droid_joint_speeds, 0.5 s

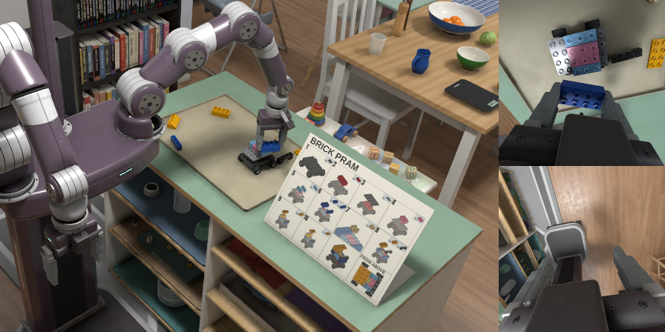R joints 1 0 25 118 -2 36 0, 349 -220 267, 0 0 -100, 0 -100 0, 94. L joints 76 51 8 93 0 30 75, 167 588 122, 0 0 -100, 48 88 -1, 62. Torso joints 776. Base. Camera 1178 -671 1283, -51 60 -61, 70 71 11

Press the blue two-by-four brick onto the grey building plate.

[0.00, 0.00, 0.00, 0.00, 0.00, 0.00, 0.00, 0.00, 0.10, -0.10, 0.06, 0.13, -0.01, -0.09, -1.11, 0.44, 0.000, 0.000, 0.000, 0.000]
